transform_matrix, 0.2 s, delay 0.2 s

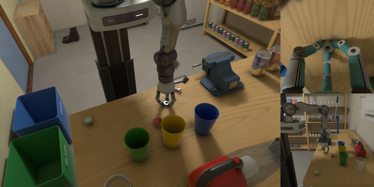R 340 121 13, 5 2 -100, 80 -60 3, 20, tips 0 -16 123, 15 8 124, -14 8 123. Camera 838 -158 609, -69 22 -69, 37 93 -7
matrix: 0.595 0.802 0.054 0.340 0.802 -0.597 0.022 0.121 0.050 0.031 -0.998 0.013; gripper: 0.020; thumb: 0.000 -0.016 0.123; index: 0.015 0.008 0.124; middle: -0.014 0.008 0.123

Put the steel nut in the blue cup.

matrix: 0.591 0.804 0.059 0.341 0.805 -0.593 0.021 0.121 0.052 0.035 -0.998 0.017; gripper: 0.003; thumb: 0.000 -0.007 0.119; index: 0.003 0.001 0.117; middle: -0.003 0.002 0.117
